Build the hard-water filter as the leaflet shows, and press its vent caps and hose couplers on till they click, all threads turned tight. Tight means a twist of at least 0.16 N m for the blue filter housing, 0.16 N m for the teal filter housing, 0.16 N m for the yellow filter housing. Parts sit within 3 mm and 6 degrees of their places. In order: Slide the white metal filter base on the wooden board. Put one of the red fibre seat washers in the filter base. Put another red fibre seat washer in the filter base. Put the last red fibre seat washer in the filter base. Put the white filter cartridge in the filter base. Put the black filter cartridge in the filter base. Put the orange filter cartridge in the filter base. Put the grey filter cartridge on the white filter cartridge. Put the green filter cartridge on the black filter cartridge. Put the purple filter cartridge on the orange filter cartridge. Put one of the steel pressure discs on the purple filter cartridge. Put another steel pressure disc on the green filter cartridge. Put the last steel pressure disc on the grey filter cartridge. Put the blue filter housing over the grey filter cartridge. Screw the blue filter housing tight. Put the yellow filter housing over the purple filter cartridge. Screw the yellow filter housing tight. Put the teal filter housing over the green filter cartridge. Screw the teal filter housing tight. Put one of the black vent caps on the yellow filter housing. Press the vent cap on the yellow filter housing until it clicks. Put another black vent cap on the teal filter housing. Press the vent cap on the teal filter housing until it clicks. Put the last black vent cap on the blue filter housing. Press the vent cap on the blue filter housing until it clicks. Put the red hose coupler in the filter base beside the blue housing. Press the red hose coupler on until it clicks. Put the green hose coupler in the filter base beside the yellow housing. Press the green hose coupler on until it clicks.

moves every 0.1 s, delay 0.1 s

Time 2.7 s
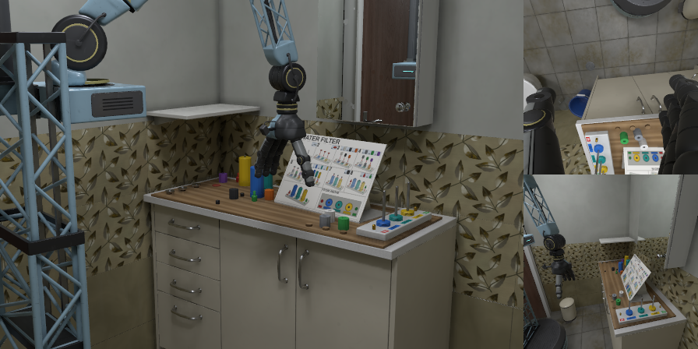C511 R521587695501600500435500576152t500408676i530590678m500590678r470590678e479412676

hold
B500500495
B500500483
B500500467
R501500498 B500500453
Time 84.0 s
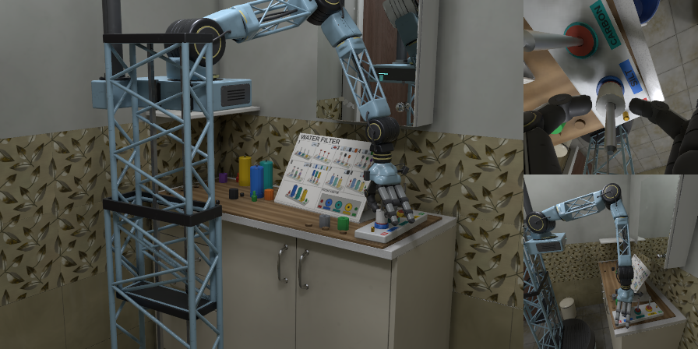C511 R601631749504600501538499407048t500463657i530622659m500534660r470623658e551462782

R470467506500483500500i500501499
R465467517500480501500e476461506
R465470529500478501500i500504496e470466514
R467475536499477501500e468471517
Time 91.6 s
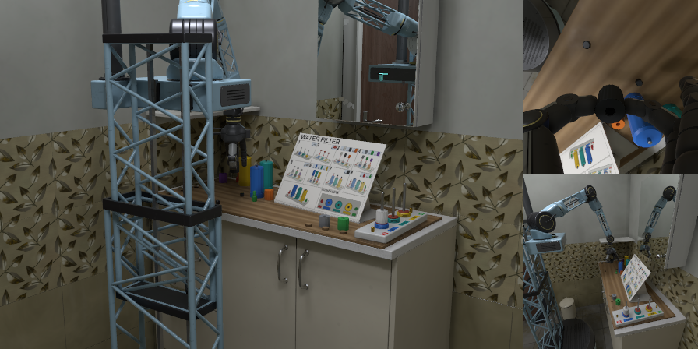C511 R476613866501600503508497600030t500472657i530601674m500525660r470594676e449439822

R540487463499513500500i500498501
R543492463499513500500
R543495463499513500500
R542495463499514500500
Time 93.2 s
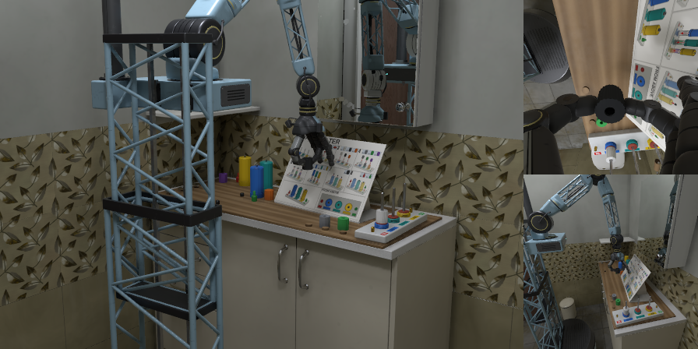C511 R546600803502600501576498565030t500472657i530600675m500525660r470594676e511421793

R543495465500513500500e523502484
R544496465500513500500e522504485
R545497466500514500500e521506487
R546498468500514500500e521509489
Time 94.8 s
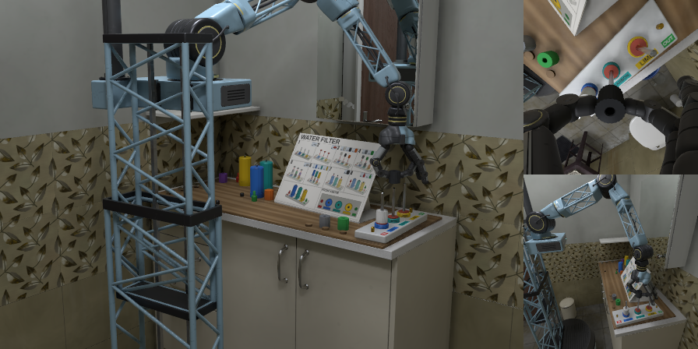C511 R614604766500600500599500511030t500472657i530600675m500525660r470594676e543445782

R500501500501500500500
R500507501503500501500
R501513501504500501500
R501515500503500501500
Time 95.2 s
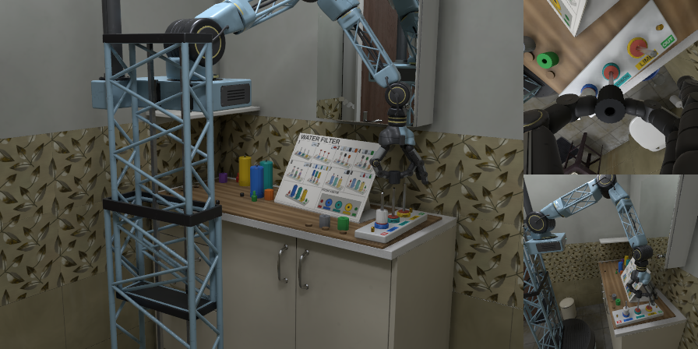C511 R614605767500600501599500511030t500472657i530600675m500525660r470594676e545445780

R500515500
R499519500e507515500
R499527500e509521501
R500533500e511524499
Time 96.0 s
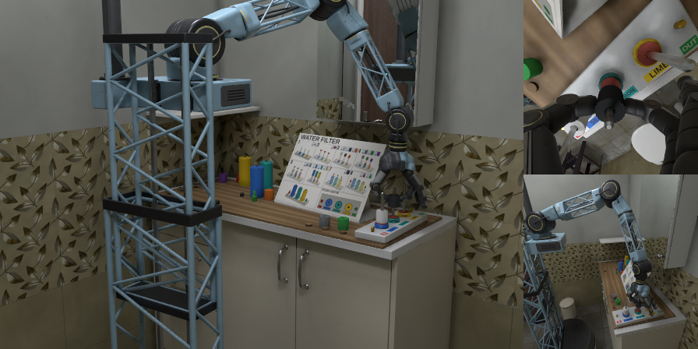C511 R614627767498600504599501511030t500472657i530600675m500525660r470594676e553461778

R500513500e504509498
R500505500e502504499
R500501501e501501499
Re500500500
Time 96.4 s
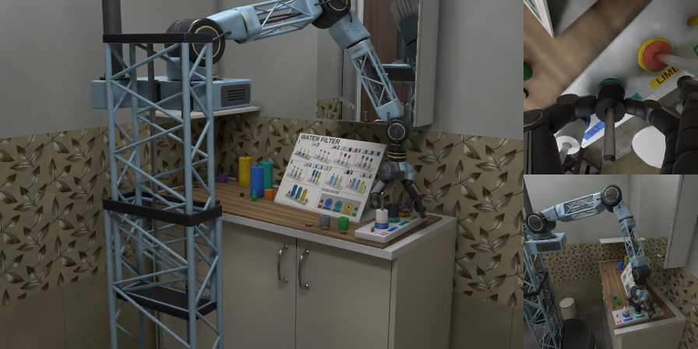C511 R614633767499600504599501511030t500472657i530600675m500525660r470594676e556466777

hold
Rt500505498i500499500m500493498
R500500500t500502499m500498499
R500501500t500499500i500501500m500500499
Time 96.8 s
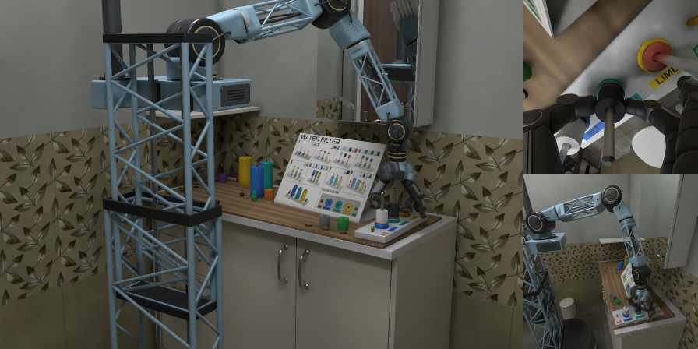C511 R614633767499600504599501511030t500472657i530599675m500525660r470594676e556466777

Ri500501500m500501500
Rt500499500
Rt500499500m500501500
Rt500496500m500503500
Rt500492500i500508495m500508500r500510495
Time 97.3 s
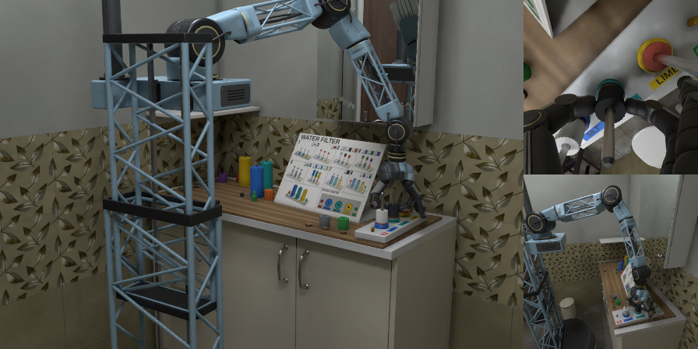C511 R614634767499600504599501511034t500470657i530600675m500527660r470594676e556466777

Rt500492501i500514492r500517491
Rt500496500i500515491r500517491
R499499500t500500501i500513490m500501500r500516489
R499493501t500501500i500508493m500499500r500514490
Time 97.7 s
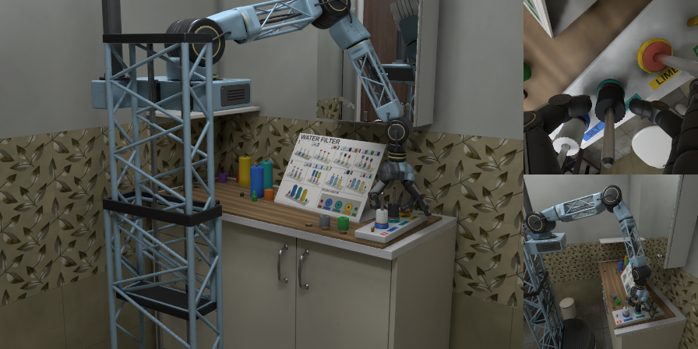C511 R614634767499600504599501511048t500463658i530614666m500535660r470611668e556466777

R499485503i500510492r500511491
R498473508501499500500i500511491
R493465512501498499500i500509492
R483460516501496499500i500504496r500505496e479461508
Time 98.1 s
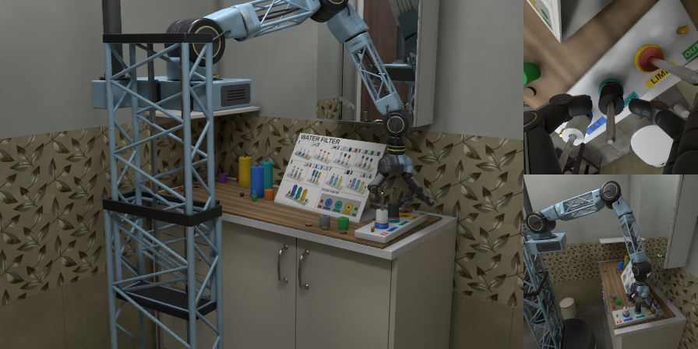C511 R614626769499600505599500512047t500464658i530623659m500534660r470620661e554461778

R471461517501494499500i500501499r500505496e475458508
R461467515501494499500
R453475509500495500500
R449481505500495500500
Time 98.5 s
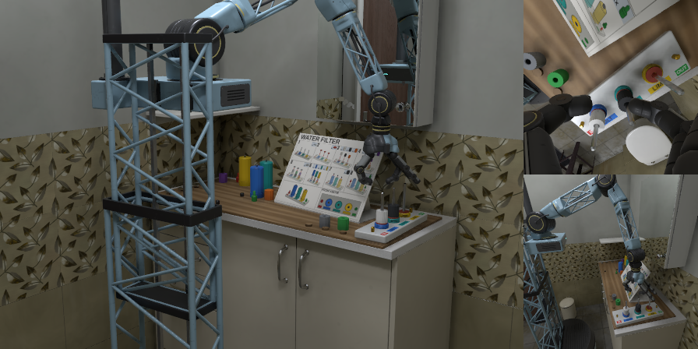C511 R600611776502600507598497520047t500464658i530625657m500534660r470624658e544443779

R447484505500494500500
R446487507501493500500
R447491513501492501500
R451496521500491501500e484486506
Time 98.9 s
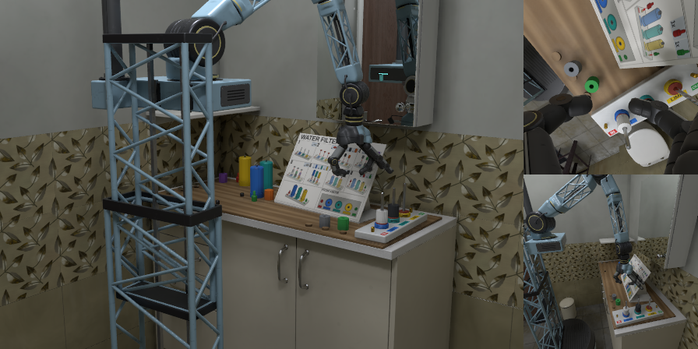C511 R578604778502600507596496529047t500464658i530625657m500534660r470625657e538428775

R455500530499489501500
R456503536499488501500
R457503537500488501500
R459503536500488500500
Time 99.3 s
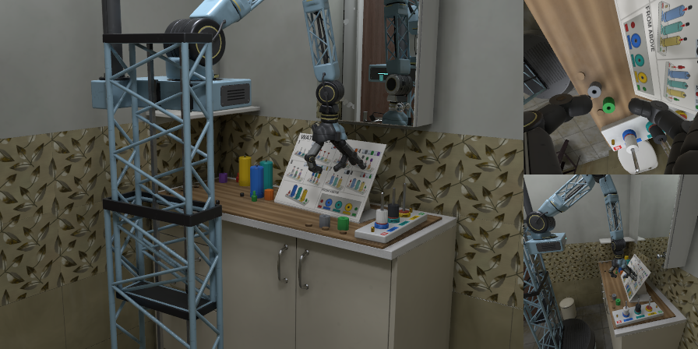C511 R559604791500600507590497544046t500464658i530625657m500534660r470625657e531424779

R460503537500488500500
R459504539500487500500
R459503539500487500500e468503529
R460503538500488500500e464504530
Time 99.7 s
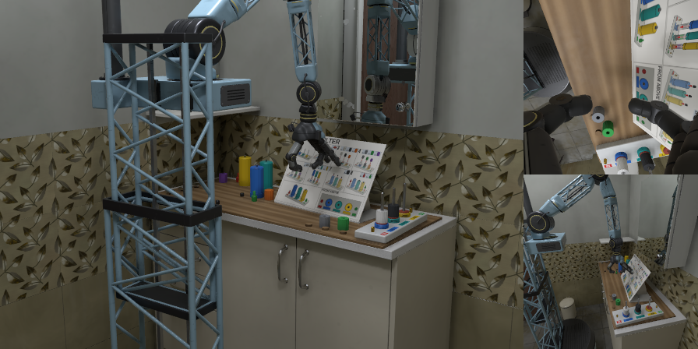C511 R541606808499600507580496559046t500464658i530625657m500534660r470625657e521424788

R460503538500488501500e463505529
R460504538500488501500e461506528
R460504538500488500500e459506527
R459503538500487500500e456506526
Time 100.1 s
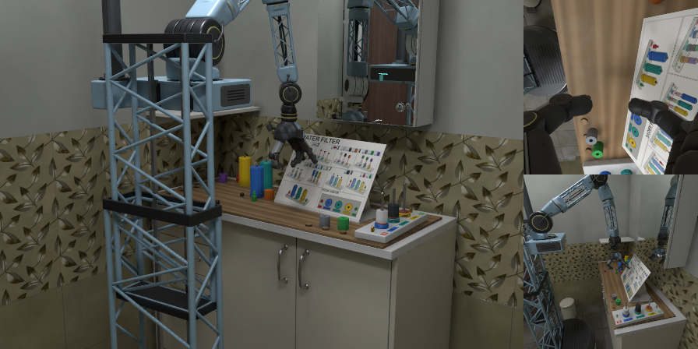C511 R524607824498600506569497573046t500464658i530625657m500534660r470625657e505426801

R460503539500487500500e455507524
R461504540500488500500e455509522
R464506540500489500500e456513521
R475511543500490500500e462520522
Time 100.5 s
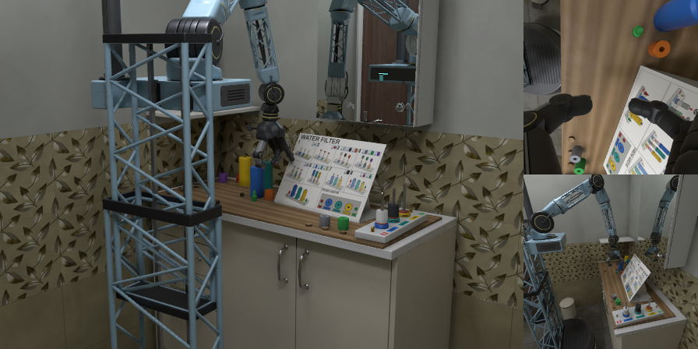C511 R507609841496600505554498584046t500464658i530625657m500534660r470625657e485429812

R487519545500493500500e471529522
R503527544500497501500e486538522
R515532540e498544521
R520533536500501501500e505544518
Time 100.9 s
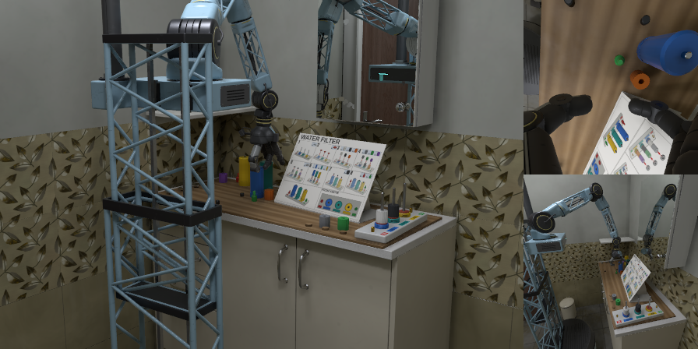C511 R503618859495600504547499588046t500464658i530625657m500534660r470625657e472442821

R518532531501502501500e508542514
R515528523501502501500
R510522515
R506512507
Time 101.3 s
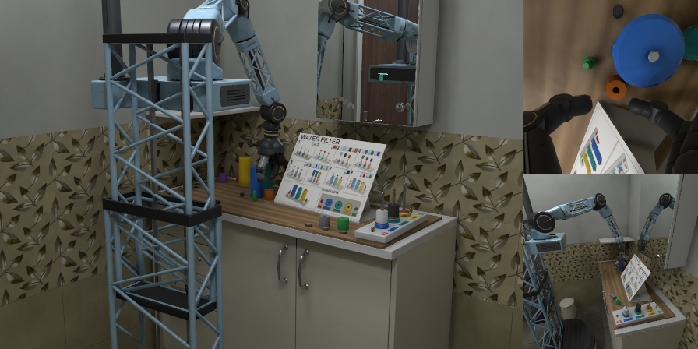C511 R510631871494600503548501588046t500464658i530625657m500534660r470625657e473460828

R502504502
hold
hold
hold
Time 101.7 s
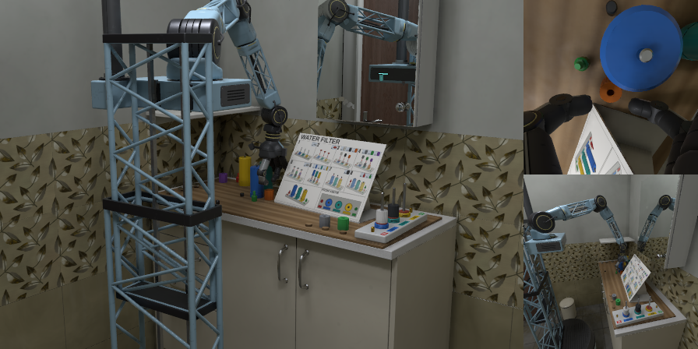C511 R511633872494600504548500588046t500464658i530625657m500534660r470625657e474463829

hold
R500508500
R500516501
R500521501
R500519502
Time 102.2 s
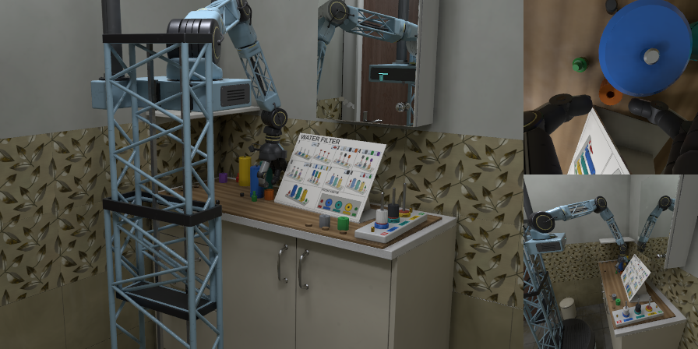C511 R510636872494600504548500588046t500464658i530625657m500534660r470625657e475466830

R499515500
R499510500
R500505500
hold
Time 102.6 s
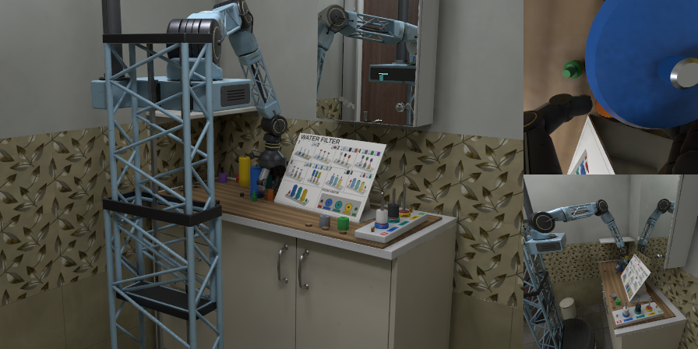C511 R510643873494600504548500588046t500464658i530625657m500534660r470625657e476472831

hold
hold
R499501500t500502500m500497500
Rt500506500m500495500
Rt500509500m500495500
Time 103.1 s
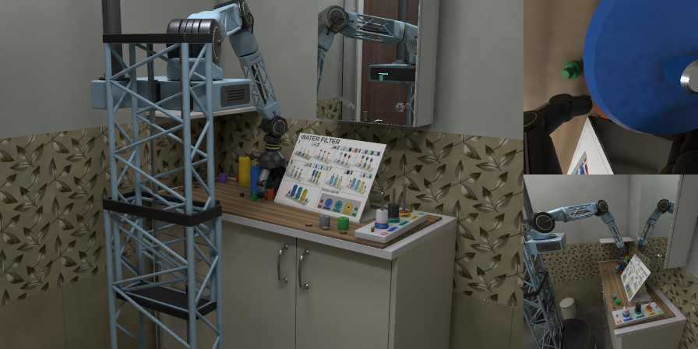C511 R510643873494600504548500588046t500464658i530625657m500533660r470625657e476472831

Rt500506500m500495500
Rt500504500m500495500
Rt500503500m500496500
Rt500500499i500499501m500498499r500499501
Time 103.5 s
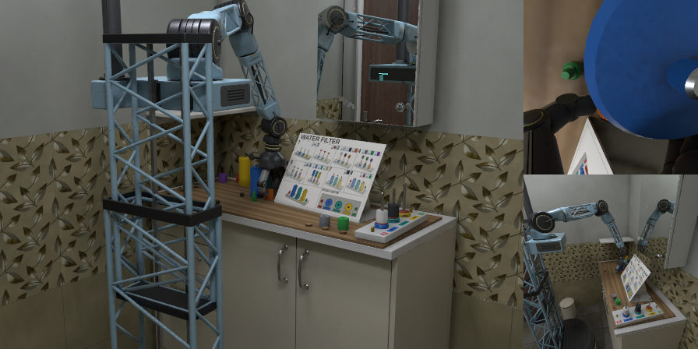C511 R510643873494600504548500588033t500471658i530625657m500527660r470625657e476472831

Rt500502498i500494505m500495497r500496504
Rt500504497i500493506m500491496r500492507
Ri500493506r500492507
Rt500506498i500492506m500491497r500492507
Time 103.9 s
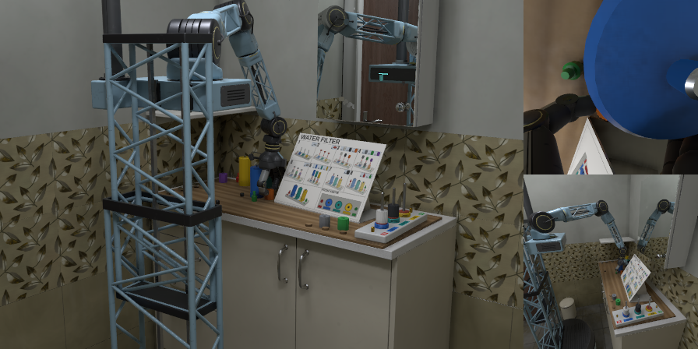C511 R510643873494600504548500588031t500471657i530620661m500526659r470621660e476473831

Ri500492506r500491506
Ri500492506r500493505
Ri500492505
R500499499
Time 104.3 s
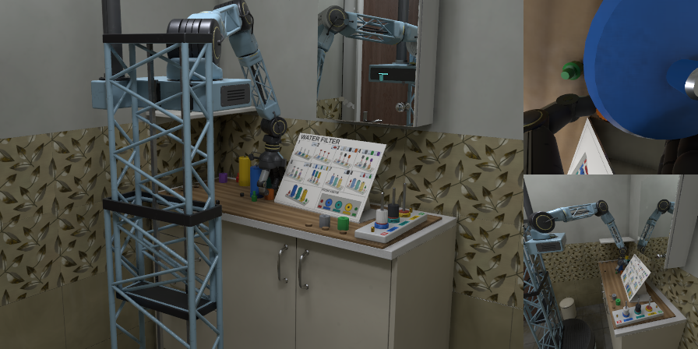C511 R510643873494600504548500588030t500472657i530611668m500525659r470607671e476473831

R499493499
R499485498500501500500i500494503r500502499
R496475495500502500500i500494503
R494467492500504499500i500494503e488467494
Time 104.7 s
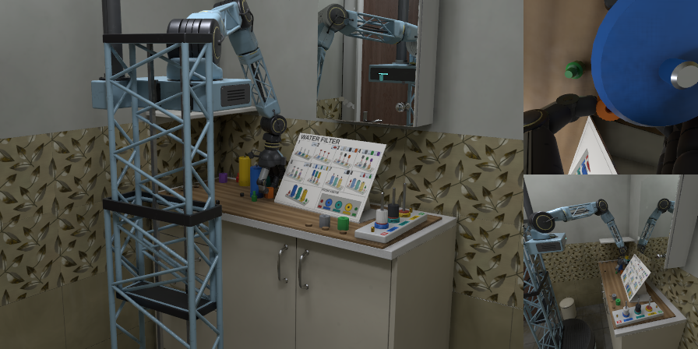C511 R510640872494600504549499587030t500472657i530604672m500525659r470606671e476470830

R491460490500506499500i500495503e483461492
R488456487500507499500i500495502e482457489
R485455484500507499500e480456487
R484455482500507499500e478454484
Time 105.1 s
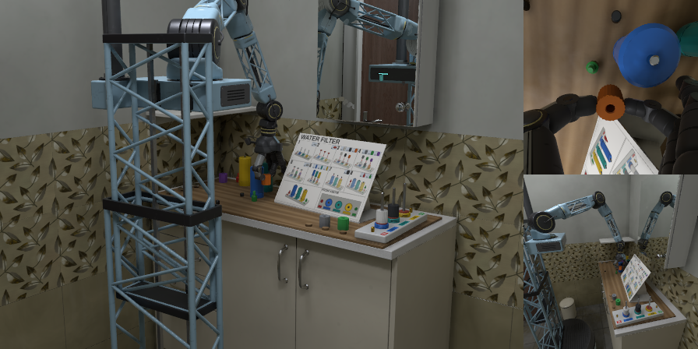C511 R506625868496600505556498583030t500472657i530597676m500525659r470608670e471453826

R483457477500509499500e479455482
R486461470500511499500e483458480
R503470464500515500500e497466481
R522479462500519500500e511475484
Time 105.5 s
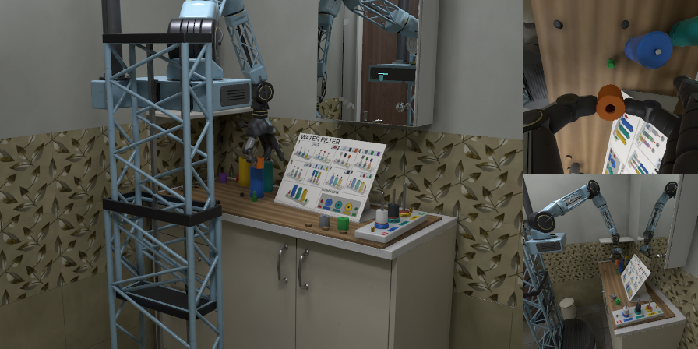C511 R499607859498600507566496575030t500472657i530595676m500525659r470608670e464434819

R536486463499521501500
R540490465499521501500
R541492466499521501500
R542493467500522500500
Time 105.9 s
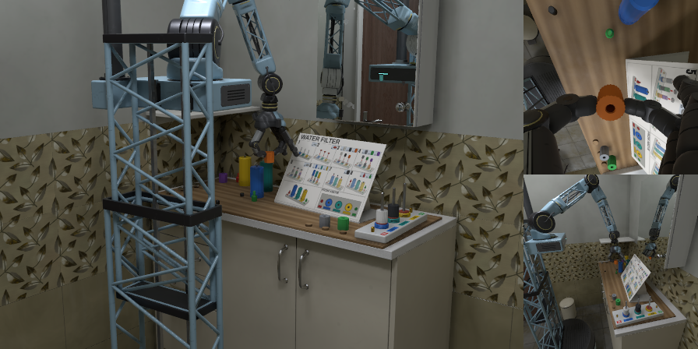C511 R512599843500600508585496553030t500472657i530595676m500525659r470608670e472425812

R543495467500522500500e524497492
R544497468499521500500
R544498469499520500500
R545499469500521500500
